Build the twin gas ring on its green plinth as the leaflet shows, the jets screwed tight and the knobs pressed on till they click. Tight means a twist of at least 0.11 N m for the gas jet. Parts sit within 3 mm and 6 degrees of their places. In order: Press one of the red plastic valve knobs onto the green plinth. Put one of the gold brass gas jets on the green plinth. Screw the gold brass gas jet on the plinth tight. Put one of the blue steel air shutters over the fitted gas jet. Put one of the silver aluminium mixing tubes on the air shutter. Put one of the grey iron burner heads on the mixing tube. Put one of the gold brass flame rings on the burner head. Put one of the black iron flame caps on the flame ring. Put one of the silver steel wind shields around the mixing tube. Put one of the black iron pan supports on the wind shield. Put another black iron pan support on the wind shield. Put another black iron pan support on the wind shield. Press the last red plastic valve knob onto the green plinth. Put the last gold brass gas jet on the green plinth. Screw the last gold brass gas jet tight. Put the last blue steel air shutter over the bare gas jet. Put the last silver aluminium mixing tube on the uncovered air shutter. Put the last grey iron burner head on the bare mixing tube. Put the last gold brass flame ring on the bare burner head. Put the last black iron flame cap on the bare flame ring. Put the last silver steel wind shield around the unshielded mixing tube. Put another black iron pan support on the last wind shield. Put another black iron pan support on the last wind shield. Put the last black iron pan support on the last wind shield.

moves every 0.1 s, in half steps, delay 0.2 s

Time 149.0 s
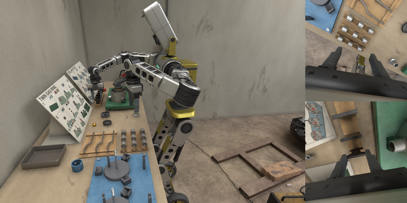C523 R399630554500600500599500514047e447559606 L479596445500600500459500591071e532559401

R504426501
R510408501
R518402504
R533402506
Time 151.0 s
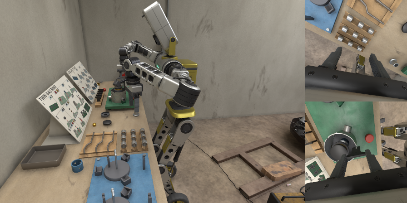C523 R452598563500600500599500514047e466541634 L479596445500600500459500591071e532559401

R500500500
hold
R499502501
R499504501499502501500
R500508500
R500510500
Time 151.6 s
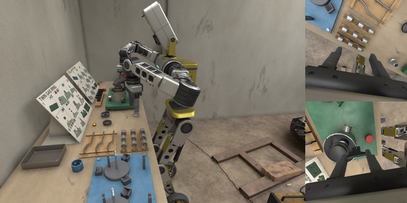C523 R453599563500600500599500514047e466542634 L479596445500600500459500591071e532559401

R500512500
R500512500
R500510500
R500510500
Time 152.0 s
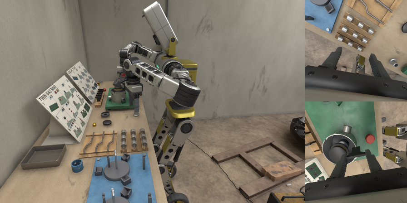C523 R452601564499600500599501513047e466543635 L479596445500600500459500591071e532559401

R500510500
R500512500
R500512500e500498500
R500510500
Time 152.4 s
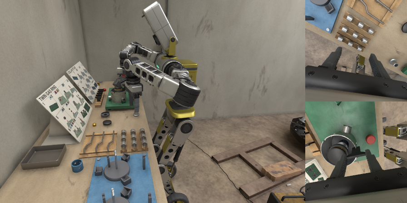C523 R452604564499600500599501513047e466544635 L479596445500600500459500591071e532559401

R500506500500500500500
hold
hold
R500500500500500500515
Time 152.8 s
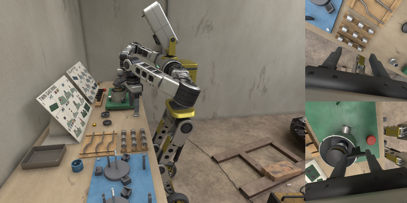C523 R452606564499600500599501513047e466544634 L479596445500600500459500591071e532559401

hold
hold
hold
hold
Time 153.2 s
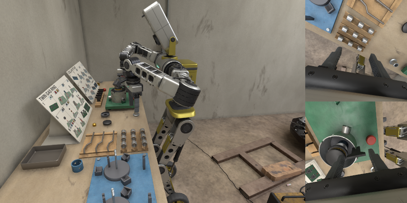C523 R453606564499600500599501513062e466544634 L479596445500600500459500591071e532559401

R500496500
R500490500
R500480500
R500474500
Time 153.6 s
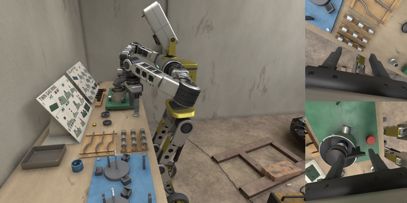C523 R453605564500600500599501513062e466544634 L479596445500600500459500591071e532559401

R500480500
hold
hold
R488504510
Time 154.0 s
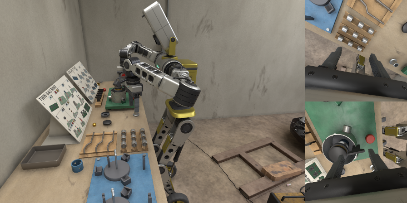C523 R453601564499600499599501513062e467542635 L479596445500600500459500591071e532559401

R472508518
R454514528
R440518534
R425522539
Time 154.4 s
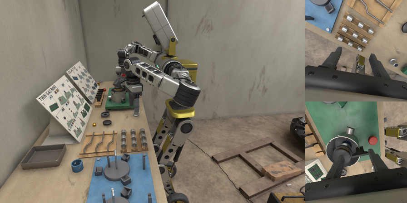C523 R449602566500600499599500513062e467543636 L479596445500600500459500591071e532559401

R413524539
R407526531e484508485
R404528520e472504471
R402528498
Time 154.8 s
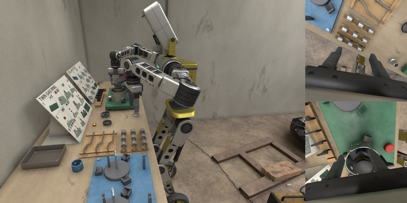C523 R432607574500600499599500513062e468548637 L479596445500600500459500591071e532559401

R405528481500498500500
R411526466
R422528457
R437530459
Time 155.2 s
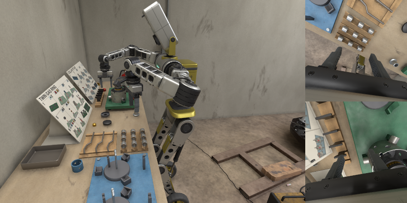C523 R414612574501600500599499513062e460549629 L479596445500600500459500591071e532559401

R451530467
R470528477500500503500
R485524486
R496516496
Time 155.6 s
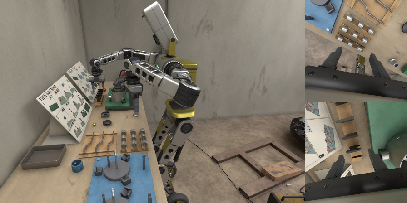C523 R399619566501600500599499513062e452553616 L479596445500600500459500591071e532559401

hold
hold
hold
hold
R500510500
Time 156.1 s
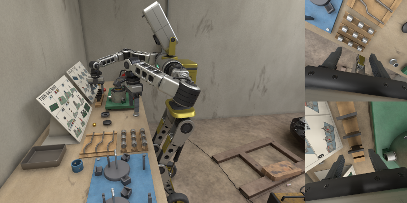C523 R398622565500600500599500514062e450555613 L479596445500600500459500591071e532559401

R500522500
R500530500
R500530500
R500522500
R500516500
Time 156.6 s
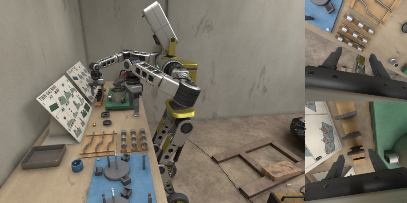C523 R398626565500600500599500513062e450557613 L479596445500600500459500591071e532559401

hold
R500504500
hold
R499500501500500500460
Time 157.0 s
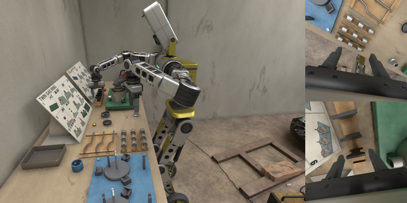C523 R398630565500600500599500514062e450559613 L479596445500600500459500591071e532559401

R499500501500500500460
R500500500500500500460
R501500499500500500490
R500500500500500500490
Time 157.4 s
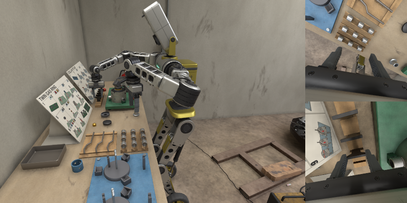C523 R398630565500600500599500514047e450559613 L479596445500600500459500591071e532559401

R500500500500500500490
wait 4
R500486500
R500468500
R503446500500508500500e503466503
R507432501500520500500
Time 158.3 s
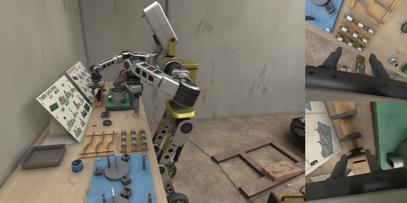C523 R398630565500600500599500514047e450558613 L479596445500600500459500591071e532559401

R520422505500536500500
R533424509500550500500
R547432511500558500500
R558440514501560499500
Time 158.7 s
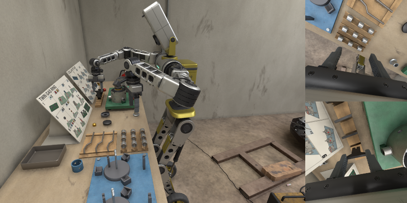C523 R400615566499600500600501499047e452551615 L479596445500600500459500591071e532559401

R567450514500560497500
R571458515499558499500
R571466518500556500500
R567472517501552499500
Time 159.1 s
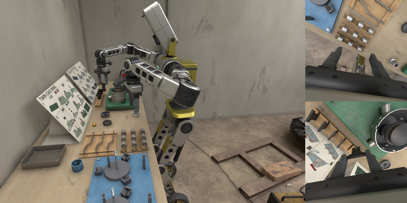C523 R412602568500600500590500457047e458544624 L479596445500600500459500591071e532559401

R561486514500542497500
R550500511499530499500e525494526
R530512506500518500500
R513516501
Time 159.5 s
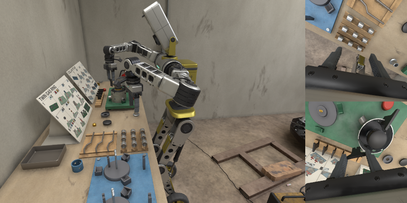C523 R426596572500600500568500427047e465541633 L479596445500600500459500591071e532559401

R503512500
hold
hold
hold
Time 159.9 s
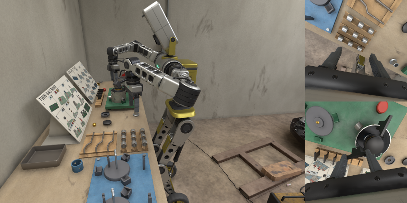C523 R430599573500600500562500421047e467541635 L479596445500600500459500591071e532559401

R500502500500502500500
hold
R500506500
R499508501501500501500
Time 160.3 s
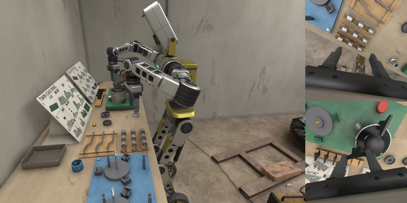C523 R430599573500600500561500421047e467541635 L479596445500600500459500591071e532559401

R500510500
R500512500
R500512500
R501510501
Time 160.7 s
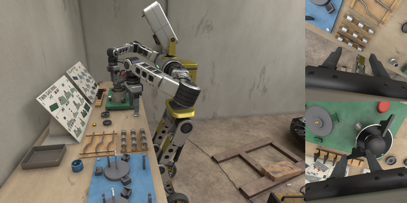C523 R430601573499600501561501421047e467542635 L479596445500600500459500591071e532559401

R500510500
R500512500
R500512500
R500510500
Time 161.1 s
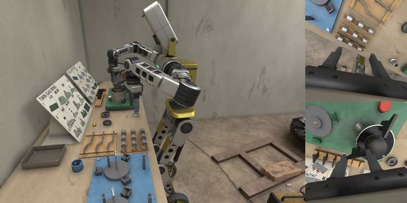C523 R430604573499600501561501421047e466543635 L479596445500600500459500591071e532559401

R500506500
hold
hold
R500500500500500500515
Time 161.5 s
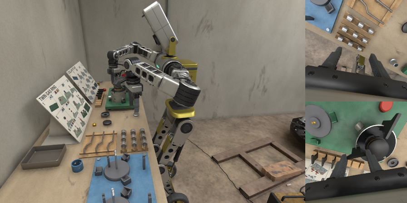C523 R430605573499600501561501421047e466544635 L479596445500600500459500591071e532559401

hold
hold
R500496500
R500490500
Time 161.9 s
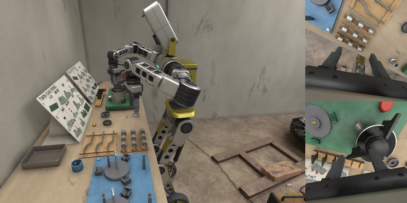C523 R430606573499600501561501421062e466544635 L479596445500600500459500591071e532559401

R500482500
R500476500
R500480500
hold
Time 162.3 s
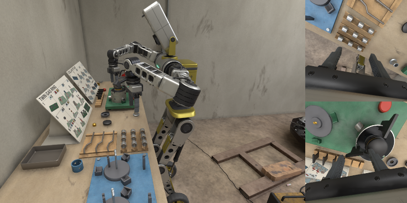C523 R430603573499600501561501421062e466543635 L479596445500600500459500591071e532559401

R500498500
hold
R500500500500500500505
R500506500499500499500
R500514500
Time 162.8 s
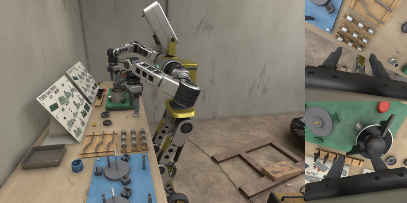C523 R430601573499600501561501421062e467542635 L479596445500600500459500591071e532559401

R500520500
R500520500
R500516500
R500510500
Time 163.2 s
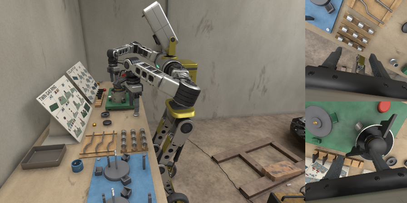C523 R430603573500600500561500421067e466543635 L479596445500600500459500591071e532559401

R500506500
hold
hold
R500500500500500500460
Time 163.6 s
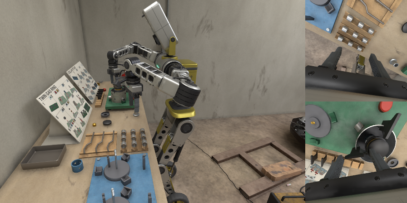C523 R430606573500600500561500421067e466544635 L479596445500600500459500591071e532559401

R500500500500500500460
R500500500499500499460
R501500499499500499490
R501500499500500500490
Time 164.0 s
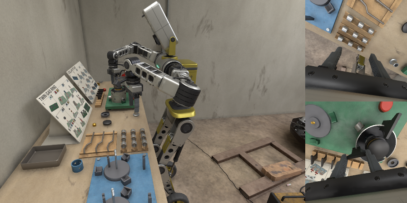C523 R430606573500600500561500421047e466544635 L479596445500600500459500591071e532559401

R501500499500500500490
hold
hold
hold
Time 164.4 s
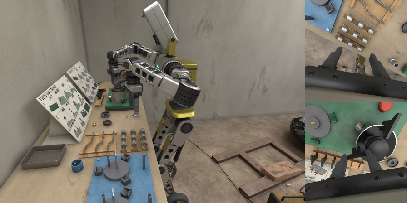C523 R430606573500600500561500421047e466544635 L479596445500600500459500591071e532559401

hold
R500500500500500500514
hold
R500498500
R500494500
R500486500
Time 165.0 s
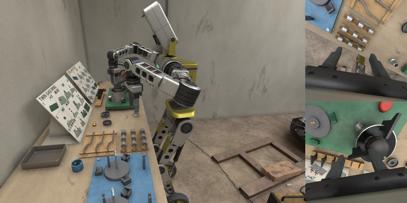C523 R430606573500600500561500421061e466544635 L479596445500600500459500591071e532559401

R500478500
R500476500
R500484500
hold
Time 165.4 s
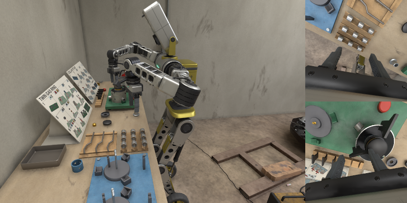C523 R430603573500600500561500421061e466544635 L479596445500600500459500591071e532559401

hold
R499508499500500500506
R499514499
R500518500
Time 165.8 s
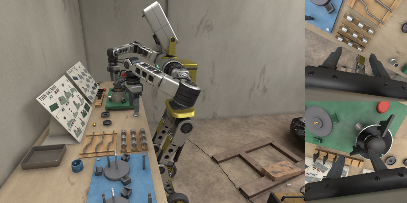C523 R430601573500600500561500421061e467543635 L479596445500600500459500591071e532559401

R500520500
R500516500e500500500
R500510500e500494497
R500504500500498500500e500498500
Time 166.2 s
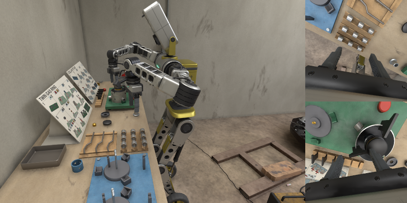C523 R430605573500600500561500421067e466544635 L479596445500600500459500591071e532559401

hold
hold
R500500500500500500460
R500500500500500500460
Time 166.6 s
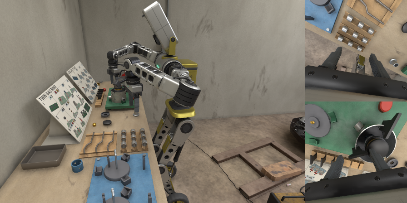C523 R430606573500600500562500421067e466544635 L479596445500600500459500591071e532559401

R500500500500500500460
R500500500500500500490
R500500500500500500490
R500500500500500500490
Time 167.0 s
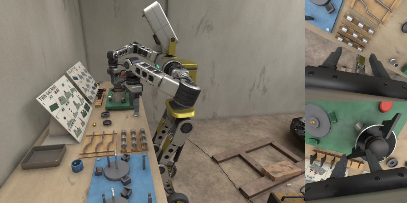C523 R430606573500600500562500421047e466544635 L479596445500600500459500591071e533559401

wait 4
R500496500
R500494500
R500498500
R500502500
hold
hold
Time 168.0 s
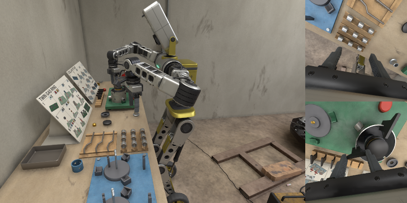C523 R430605573500600500562500421047e466544635 L479596445500600500459500591071e533559401

R500500500
hold
R500500500500500500515
hold
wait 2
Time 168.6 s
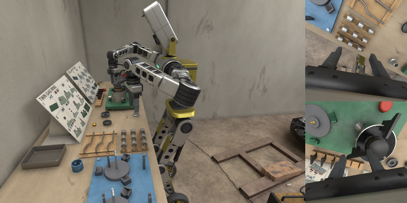C523 R430606573500600500562500421062e466544635 L479596445500600500459500591071e533559401

hold
R500494500
R500488500
R500478500
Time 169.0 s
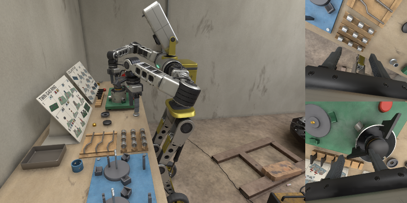C523 R430606573500600500562500421062e466544635 L479596445500600500459500591071e533559401

R500474500
R500482500
hold
hold
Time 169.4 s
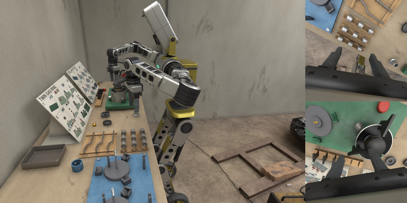C523 R430601573500600500562500421062e467543635 L479596445500600500459500591071e533559401

hold
R484502496
R467502494
R447504489500498500500
R433506486500492500500
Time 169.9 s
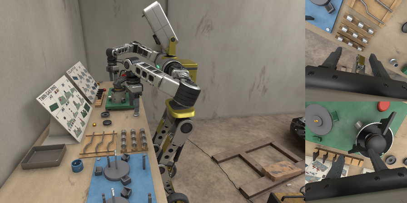C523 R428601572500600500562500421062e466542634 L479596445500600500459500591071e533559401

R429512491500472500500
R435516496500452500500
R441522502499442501500
R446526507499442501500e482510475
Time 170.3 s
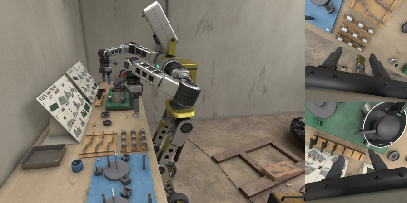C523 R414603570501600500572499431062e460543627 L479596445500600500459500591071e533559401

R454532514500442503500e485512481
R461536518500442503500
R465540519500444500500
R469540518500446500500
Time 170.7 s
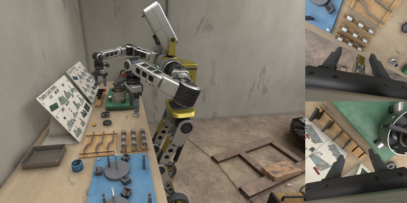C523 R403609572500600500595500468062e456546622 L479596445500600500459500591071e532559401

R476540513500454500500
R485536510500464500500
R490532507500476503500
R493526504500484503500
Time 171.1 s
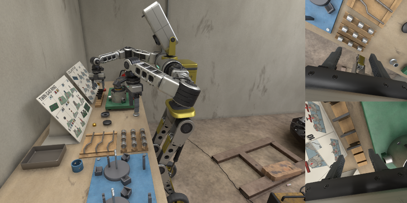C523 R397618576501600500600499504062e454552620 L479596445500600500459500591071e532559401

R497516503
hold
hold
hold
